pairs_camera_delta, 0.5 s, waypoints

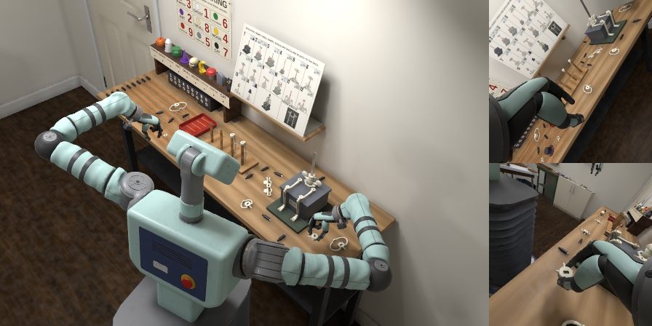R 246 254 1679, -26 87 42, -75 -45 48, 11, tips 12 22 104, 13 53 105, 6 37 54. L -341 -99 1800, -1 73 68, -91 28 -32, 14, tips 13 -21 105, 13 -58 106, 6 -37 62. Base. Camera 1409, 1 -73 -68

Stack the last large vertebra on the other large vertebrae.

R: position x=+5 y=-75 z=-2 rotation rx=-0.3 ry=+24.2 rz=+22.2 grip=-11 thumb thumb_x=+1 thumb_y=+8 thumb_z=-1 index index_x=+1 index_y=-7 index_z=-2 middle middle_x=+0 middle_y=+0 middle_z=+0 | L: position x=+0 y=+0 z=+0 grip=-1 thumb thumb_x=+0 thumb_y=+0 thumb_z=+0 index index_x=+0 index_y=+0 index_z=+0 middle middle_x=+0 middle_y=+0 middle_z=+0
